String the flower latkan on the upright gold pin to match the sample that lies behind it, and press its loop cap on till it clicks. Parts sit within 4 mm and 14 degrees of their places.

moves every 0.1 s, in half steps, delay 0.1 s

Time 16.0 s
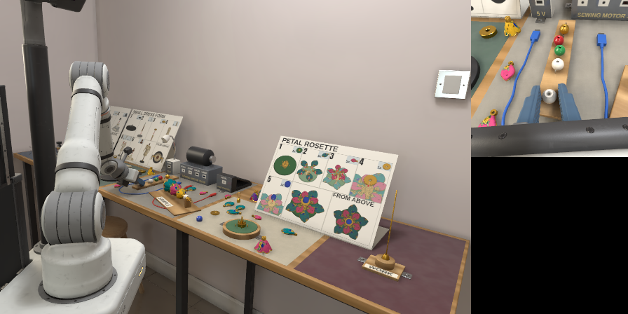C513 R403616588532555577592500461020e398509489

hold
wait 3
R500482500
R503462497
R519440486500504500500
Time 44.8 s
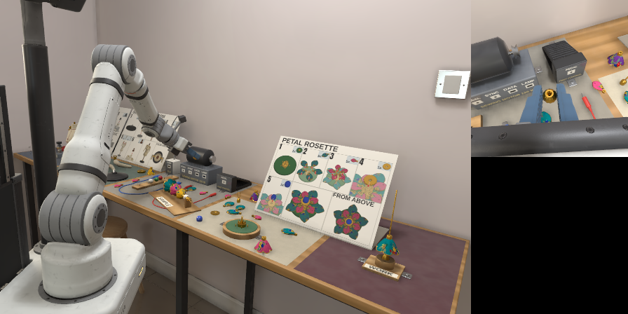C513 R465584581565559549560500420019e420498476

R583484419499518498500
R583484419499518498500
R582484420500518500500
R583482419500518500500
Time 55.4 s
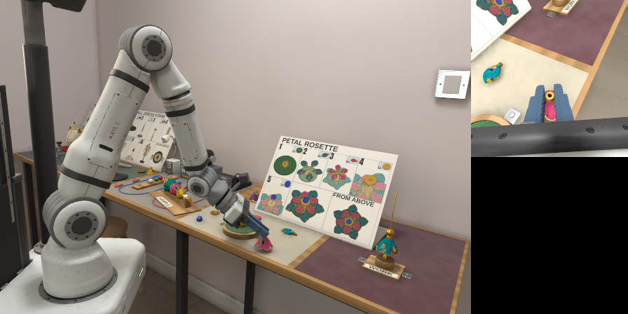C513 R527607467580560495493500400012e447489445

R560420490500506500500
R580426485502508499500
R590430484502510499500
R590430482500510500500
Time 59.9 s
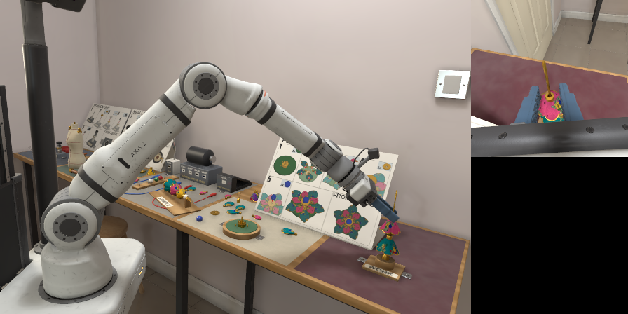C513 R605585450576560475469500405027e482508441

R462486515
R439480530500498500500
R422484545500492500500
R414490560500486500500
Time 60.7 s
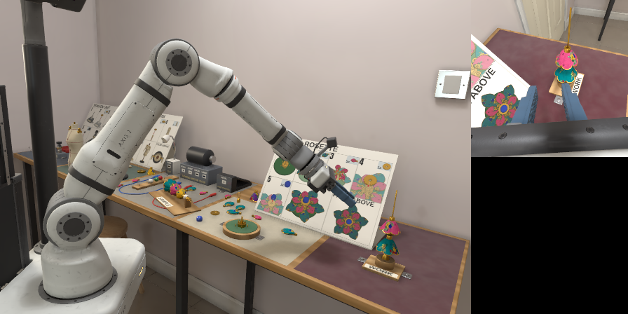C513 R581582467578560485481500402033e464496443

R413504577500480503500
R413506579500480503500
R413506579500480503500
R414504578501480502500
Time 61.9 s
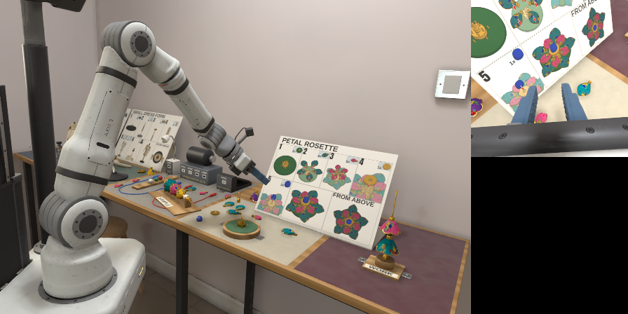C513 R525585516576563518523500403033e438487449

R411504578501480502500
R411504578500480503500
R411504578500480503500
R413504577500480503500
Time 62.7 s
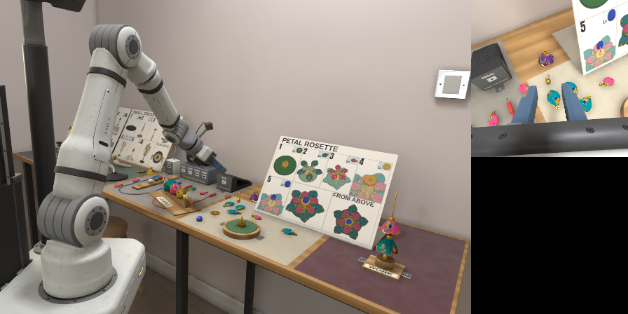C513 R488587548566565537550499413033e428489458

R413504577500480503500
R410504576500480500500
R410502576501480502500
R410504576500480503500
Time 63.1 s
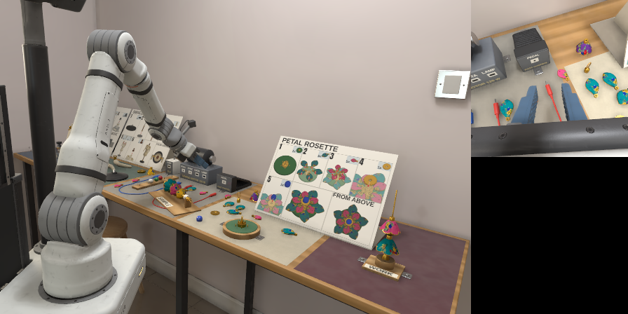C513 R470587564560566546561500421033e423491465

R412504575498480501500
R412506575498480501500
R410510576500478503500
R412520575501478502500
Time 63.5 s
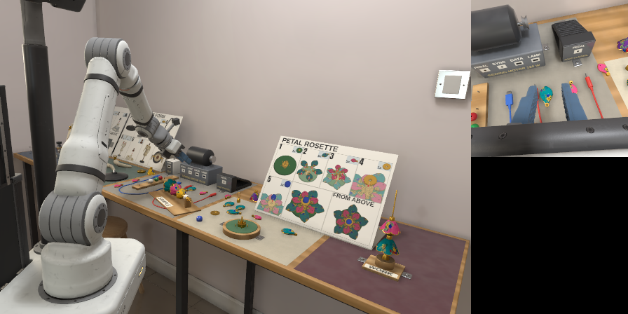C513 R451588580552567553572499430033e417495473

R413528571500480500500
R415538570498480501500
R419544569498480501500
R422550566500480500500
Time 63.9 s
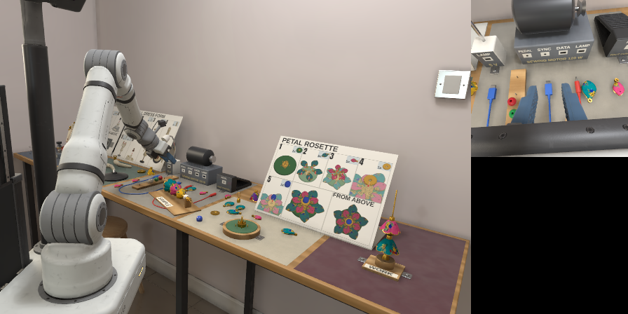C513 R432594595543568560581500441033e412503483

R430550559500482500500
R453546544501486502500
R483538529
R498524513
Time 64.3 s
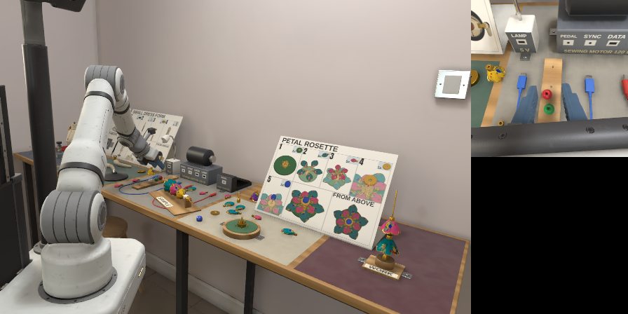C513 R418604607536568564588500452033e407512493

hold
hold
hold
hold
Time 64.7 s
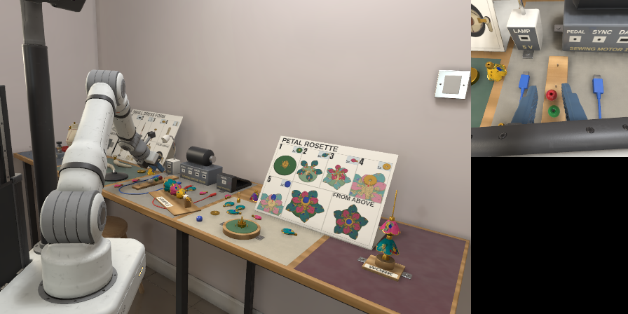C513 R418607609535568565588500453033e407515495

hold
R502498499
R503498500
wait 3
R503512503
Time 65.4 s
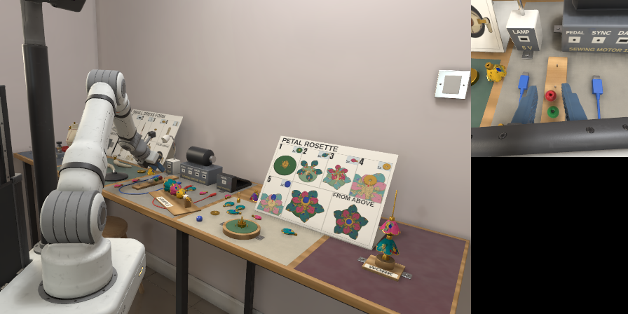C513 R418607609535568565588500453033e407514495

R505526509
R506538513
R508540512
R507532508
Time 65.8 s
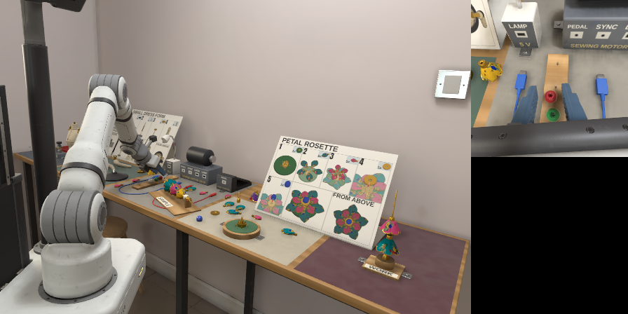C513 R419613611535568565588500453033e407517498

R503522503
R500510503
R500504500
hold
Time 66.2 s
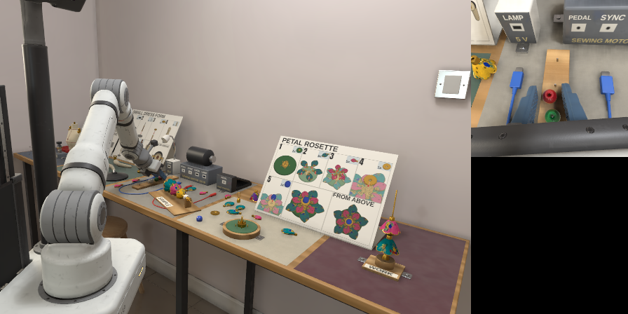C513 R420617612535568565588500453033e407521500

R500498500498500501482
hold
R500500500
hold
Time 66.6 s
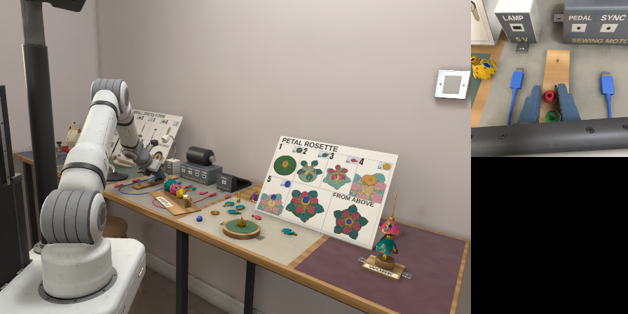C513 R420617612534568564588500453020e407521500

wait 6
R500502500
hold
hold
R500484500
R503462497
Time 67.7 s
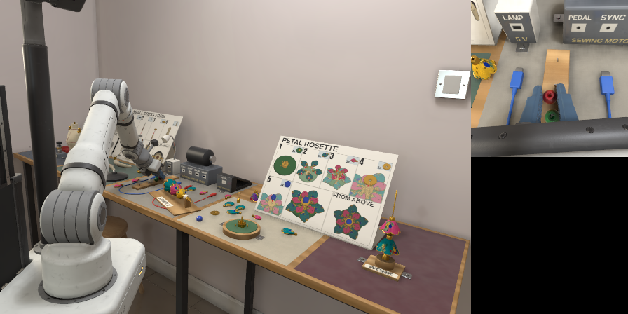C513 R420617612534568564588500453019e407521500

R517436485502504499500
R535424470500508500500
R556432451500514500500
R573446438500518500500
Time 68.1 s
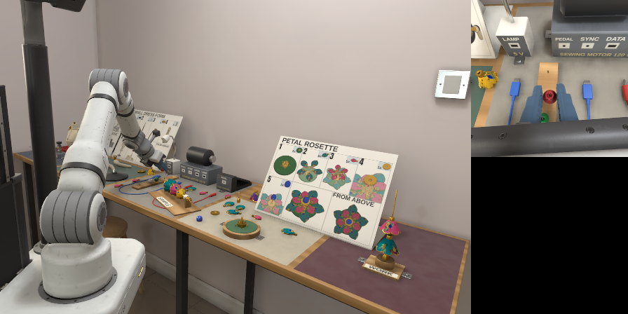C513 R425604607537568563586500449019e409514495

R582458430499518498500
R585460427499520498500
R586466425500520500500
R586472425500520500500
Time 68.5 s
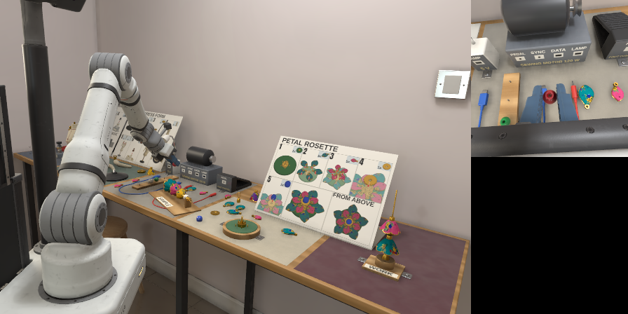C513 R442595593545568558579500438019e415503484

R586476425500520500500
R586478425498520501500
R587480423497520500500
R587480423499520498500
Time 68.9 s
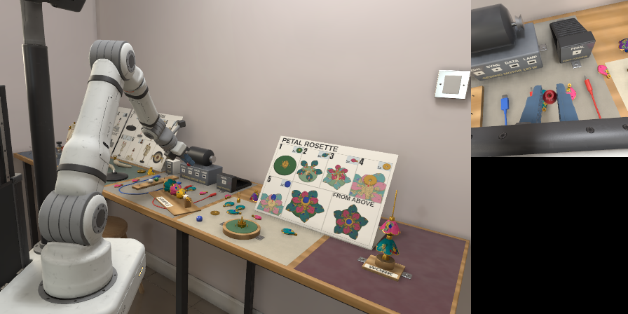C513 R460590577552568551569501428019e420496474

R587480423500520500500
R587480423500520500500
R587480423499520498500
R586480425499520498500
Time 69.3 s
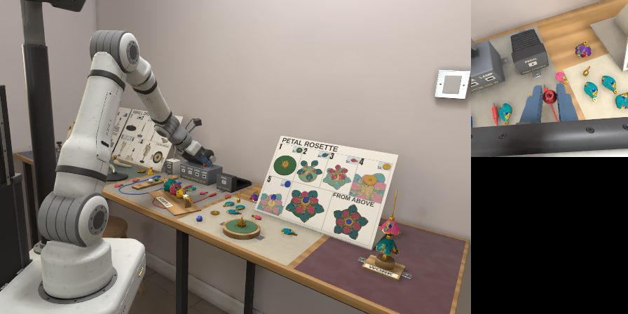C513 R478586561559568543558500419019e425491464

R587480423500520500500
R587480423500520500500
R587482423500520500500
R586480425499520498500
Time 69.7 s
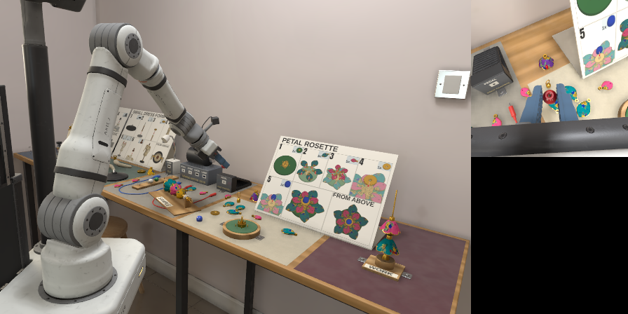C513 R496582545564568534546500411019e429488456

R586480422499520498500
R586480422500520500500
R586480422500520500500
R584480423499520498500
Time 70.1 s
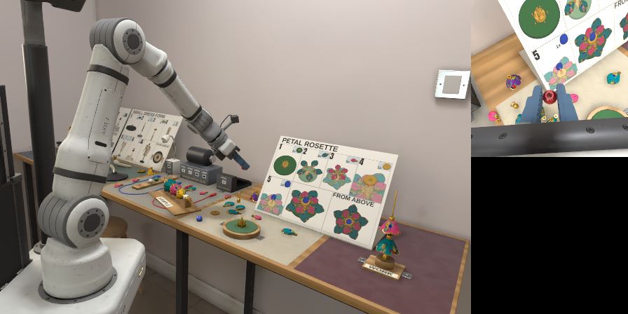C513 R514578529568569525534500406019e433486449

R584480423499520498500
R586480422500520500500
R586478422500520500500
R584480423499520498500
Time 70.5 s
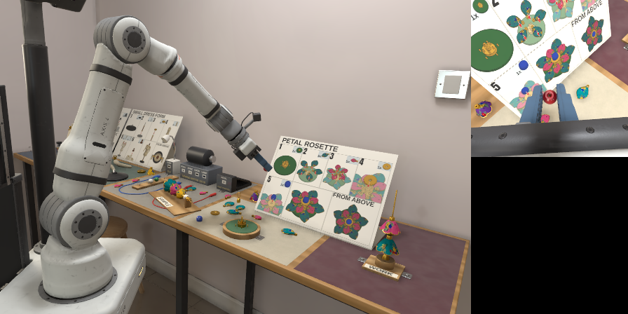C513 R532574512571569515520500402019e436486445

R584480423499520498500
R584480423499520498500
R586478422502520499500
R584480423502520499500
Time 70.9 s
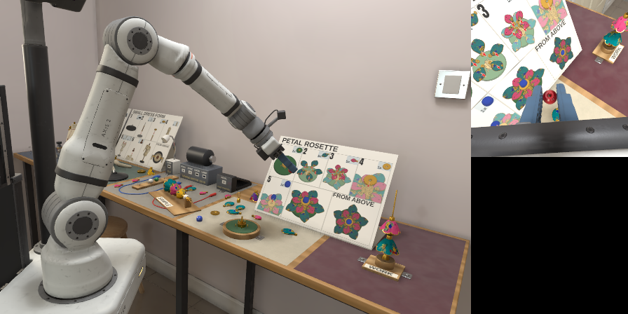C513 R550570496573569504506500400019e442487443

R584480423499520498500
R584480423499518498500
R583480422500518500500
R583480422500520500500
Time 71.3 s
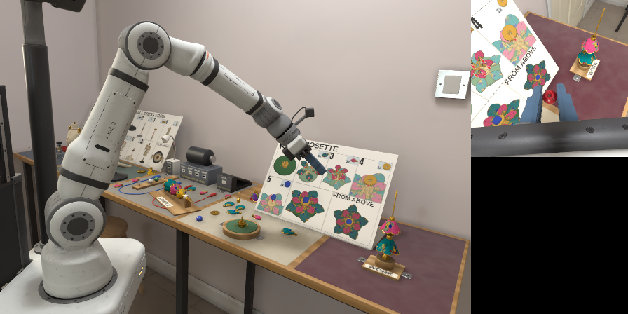C513 R567566480573568494492500400019e450489441

R583478422499520498500
R583480422499520498500
R580480424499520498500
R575482431499518498500
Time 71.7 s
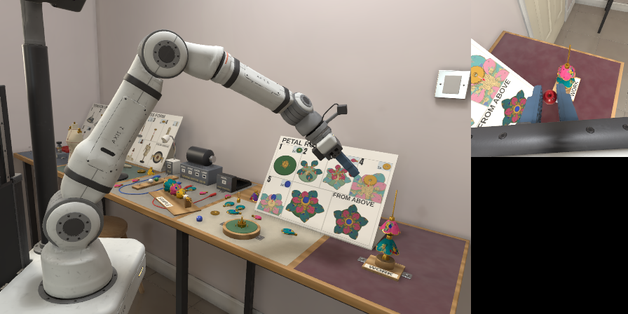C513 R585562464571569484478500403019e460493440

R560484444499514498500
R539488460502510499500
R520494480
hold
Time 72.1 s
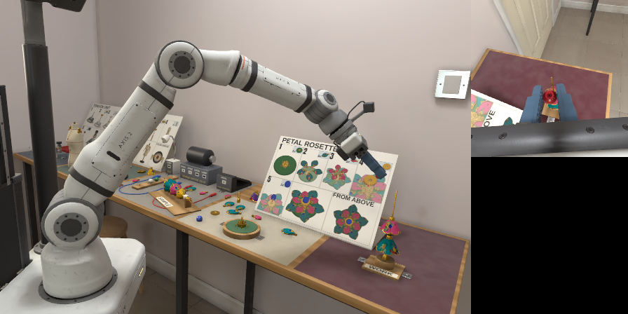C513 R596559453569568477469500405019e469498438

hold
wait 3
R498498501
hold
hold
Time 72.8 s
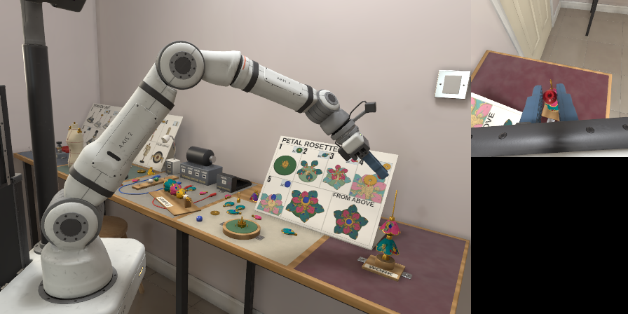C513 R596559453570568477469500405019e469498438

hold
R517500493
R535502485
R544508483
R538510485
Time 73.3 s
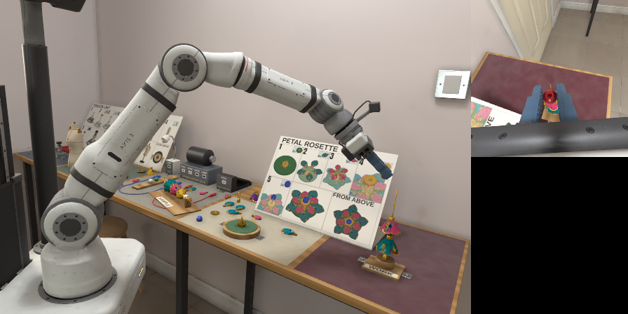C513 R600559452569568477469500405019e472500438

R525512489
R513514494
R504514499
R500514500
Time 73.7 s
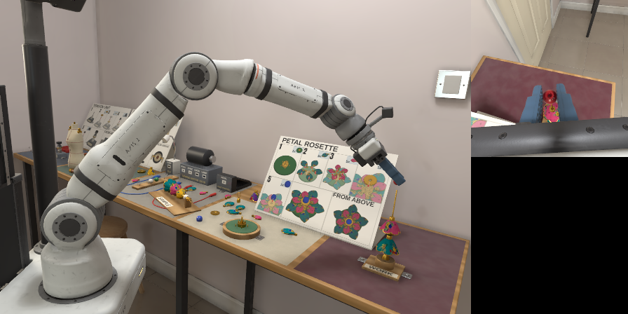C513 R605562450569568477469500405019e477503438

R500514500
R500516500
R500520500
R500526500
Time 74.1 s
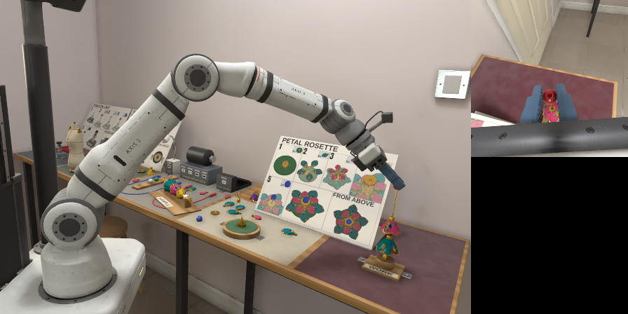C513 R606565450570568477469500405019e478504438

R500540500
R500554500
R500562500
R500558500
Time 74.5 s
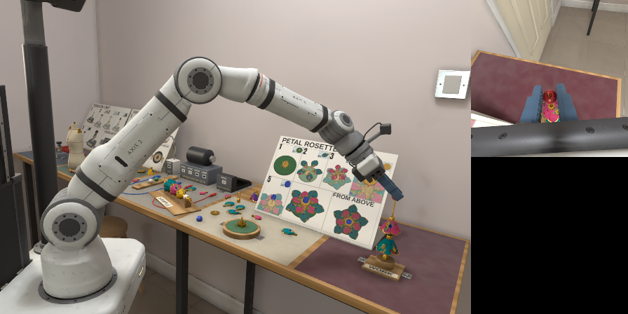C513 R606573450570568477469500405019e480506439

R500544500
R500526500500500500515
R500510500
hold
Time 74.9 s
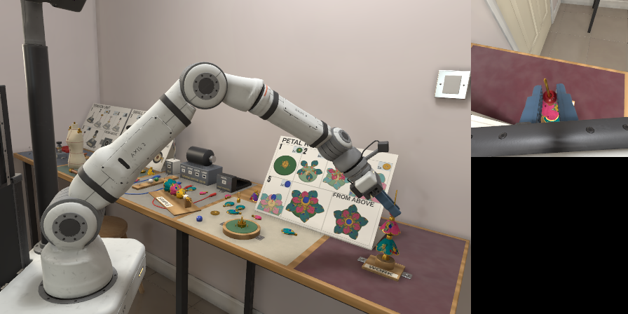C513 R606583450570568477469500405019e482508439

hold
hold
hold
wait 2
R484494506500500500492
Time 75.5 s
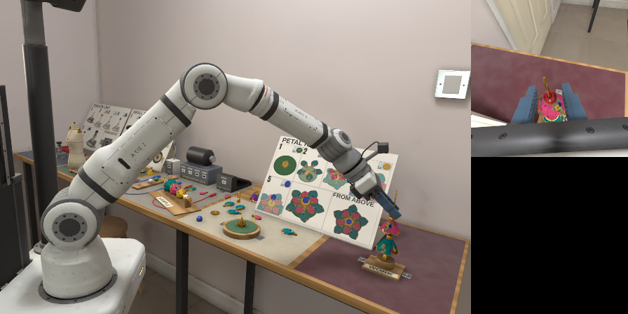C513 R606583450570568477469500405034e482508439

R464488513
R440482529500496500500
R426484543500494500500
R418494559499488498500
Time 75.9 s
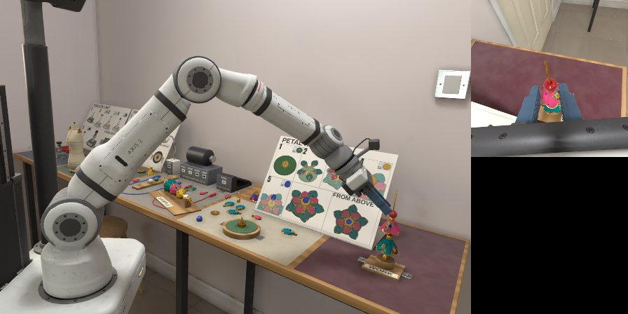C513 R599581453570568478470500405026e477504440

R416504571499484498500
R419508577500482500500
R419508577500482500500
R419510577499482498500
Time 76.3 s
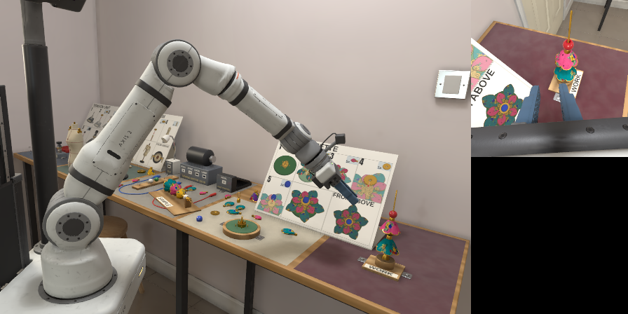C513 R582581466573567485480500402026e465496442

R417510578499482498500
R418510580502482499500
R419510577502482499500
R419510577500482500500
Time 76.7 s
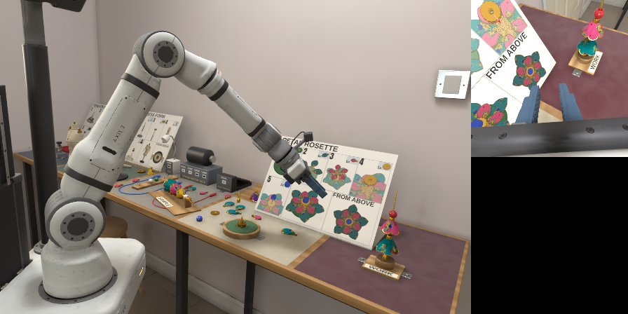C513 R565583483575566494493500400026e455492445

R419510577500482500500
R419510577502482499500
R419510577500482497500
R417510578499482498500
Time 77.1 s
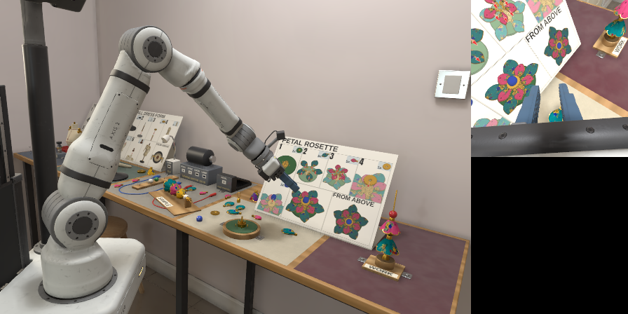C513 R548585499576565504506500400026e448490448

R417510578500482500500
R417510576502482499500
R419508577502482499500
R417510578502482499500
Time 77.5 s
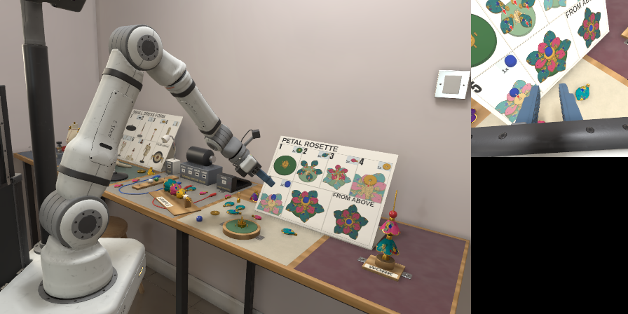C513 R528587517576563515520500402026e440489453

R417510578502482499500
R416510577502482499500
R417508578502480499500
R419508577499480498500
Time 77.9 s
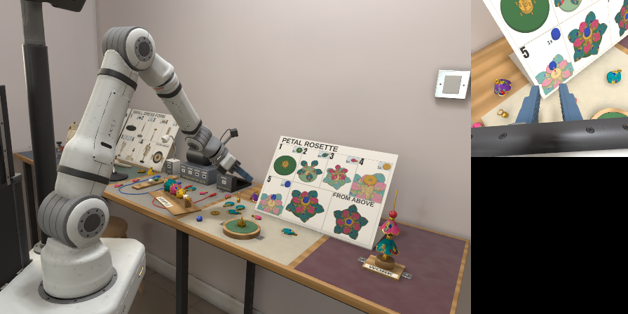C513 R513588531574562524531500405026e436490457

R419508577502482499500
R416508577502482499500
R416510577502482499500
R416510577502482499500
